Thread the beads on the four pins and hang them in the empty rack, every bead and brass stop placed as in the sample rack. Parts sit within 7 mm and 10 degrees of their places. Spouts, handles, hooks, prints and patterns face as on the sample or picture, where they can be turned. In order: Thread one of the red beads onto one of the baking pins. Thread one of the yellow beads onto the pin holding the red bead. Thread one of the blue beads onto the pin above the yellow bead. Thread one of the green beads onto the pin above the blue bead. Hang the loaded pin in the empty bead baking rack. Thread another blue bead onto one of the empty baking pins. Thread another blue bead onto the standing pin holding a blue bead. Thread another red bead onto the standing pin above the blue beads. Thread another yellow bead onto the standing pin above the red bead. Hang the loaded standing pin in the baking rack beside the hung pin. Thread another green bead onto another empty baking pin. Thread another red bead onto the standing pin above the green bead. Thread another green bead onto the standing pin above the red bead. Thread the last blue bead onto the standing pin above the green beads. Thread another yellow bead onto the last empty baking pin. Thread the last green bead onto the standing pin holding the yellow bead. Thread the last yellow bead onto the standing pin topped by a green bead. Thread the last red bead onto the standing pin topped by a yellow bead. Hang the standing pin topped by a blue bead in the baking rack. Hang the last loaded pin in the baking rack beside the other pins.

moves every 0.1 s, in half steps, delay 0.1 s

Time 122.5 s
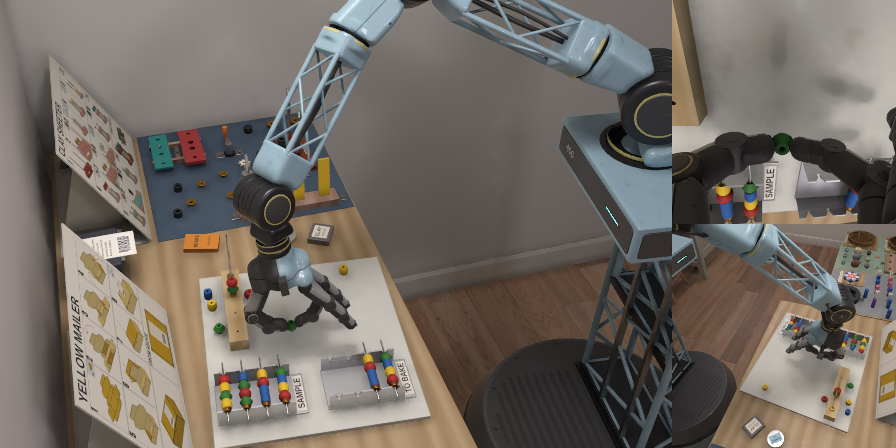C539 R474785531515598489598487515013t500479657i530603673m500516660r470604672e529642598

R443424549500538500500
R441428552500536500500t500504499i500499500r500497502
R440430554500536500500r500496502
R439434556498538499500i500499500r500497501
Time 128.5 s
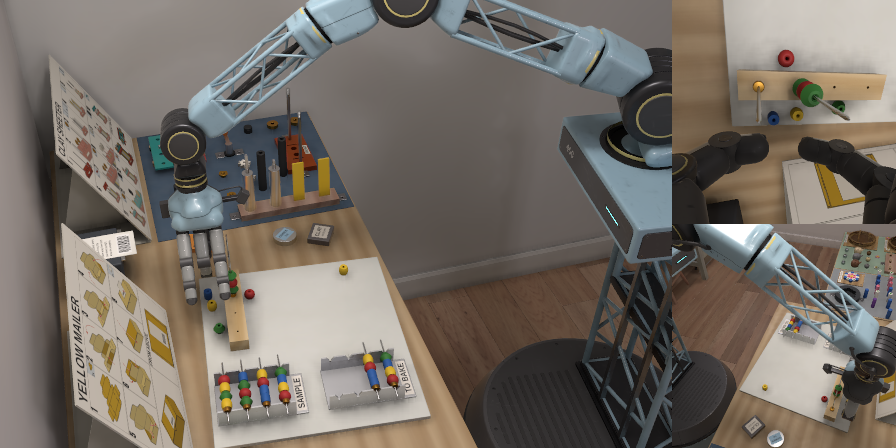C539 R433783561508599485510484402026t500474658i530623659m500523660r470625657e524654593

R496558502503538492500
R496552499502536494500
R497542501502528494500
R499528502501520496500
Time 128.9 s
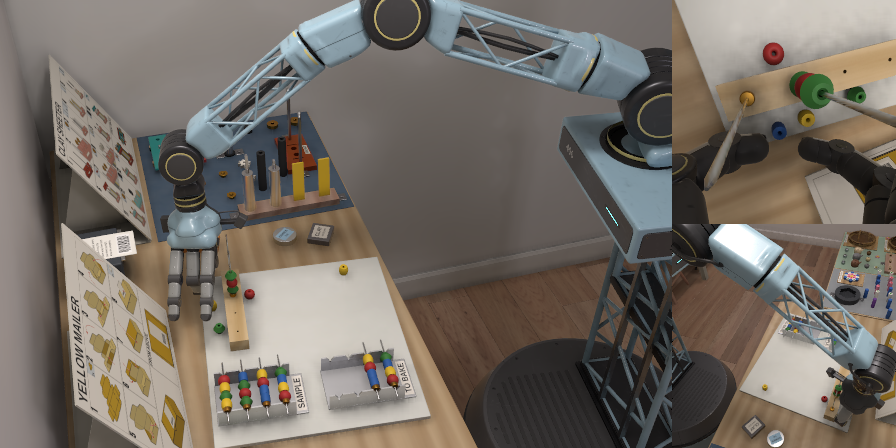C539 R433793561510598484484486402026t500474658i530623659m500523660r470625657e521662591

R501514503
hold
R500500500
hold
hold
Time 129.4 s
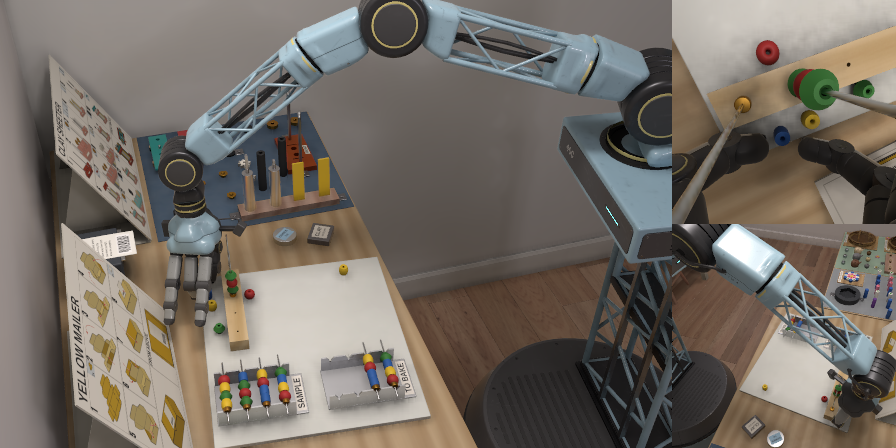C539 R432795561510598484480486403026t500474658i530623659m500523660r470625657e520663591

R502510497
R502520494
R501526496
R499522497
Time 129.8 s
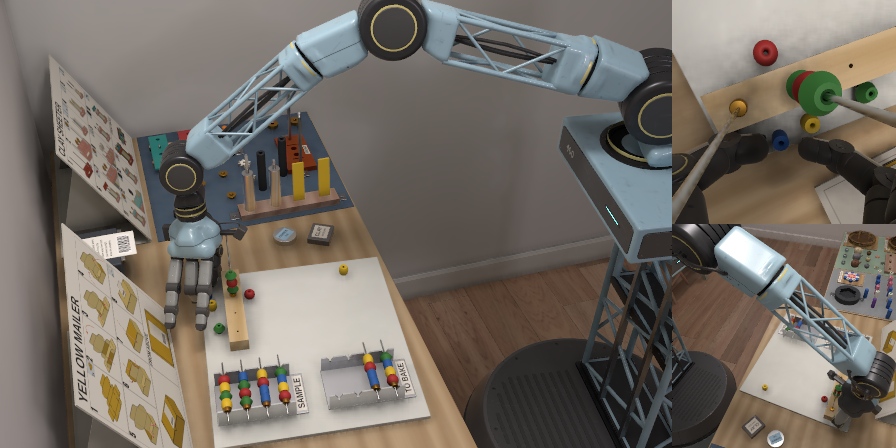C539 R433798560510598484481486403026t500474658i530623659m500523660r470625657e520666590

hold
R500504500
hold
R500500500t500503500i500502498m500496500
Rt500505500m500495500
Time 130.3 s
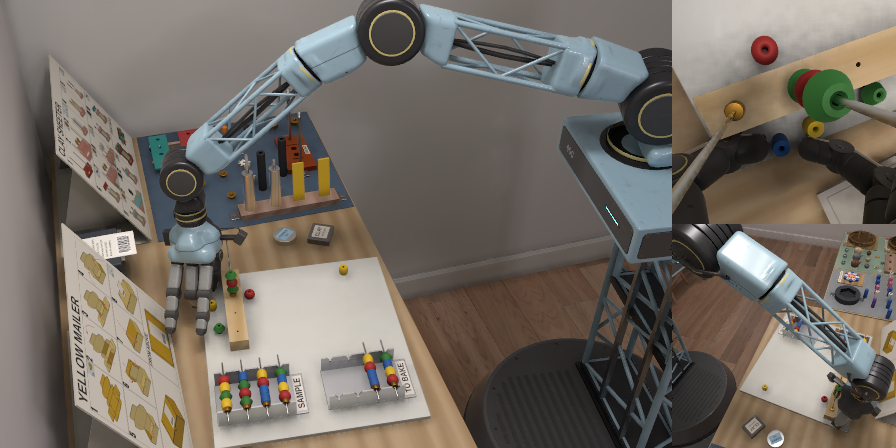C539 R433800560510598484481486403025t500474658i530623659m500523660r470625657e519667590

Rm500495500
Rt500504500m500495500
Rt500503500m500496500
Rt500503500
